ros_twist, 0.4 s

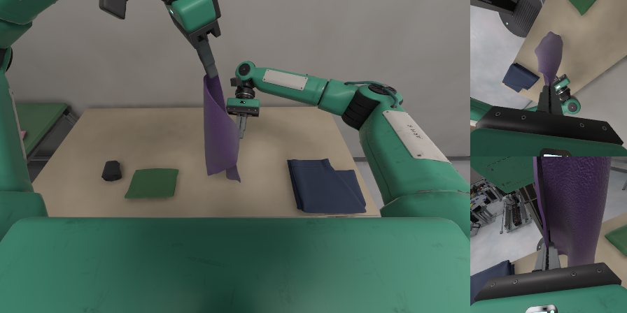R 484 -15 1127, -84 13 -52, 22 97 -10, 3. L 456 52 1369, 11 -21 -97, 88 47 -1, 2. Base. Head 0 57. Camera 127 1 1548, 54 0 -84, 0 -100 0

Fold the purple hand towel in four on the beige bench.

right_twist: {linear: {x: 0.011, y: -0.039, z: 0.033}, angular: {x: 0.03, y: -0.16, z: -0.28}}
right_gripper: {position: 0.000}
left_twist: {linear: {x: -0.009, y: 0.011, z: -0.006}, angular: {x: 0.07, y: 0.07, z: 0.67}}
left_gripper: {position: 0.000}
cmd_vel: {linear: {x: 0.000, y: 0.000}, angular: {z: 0.000}}
head: {pan: 0.00, tilt: 0.00}
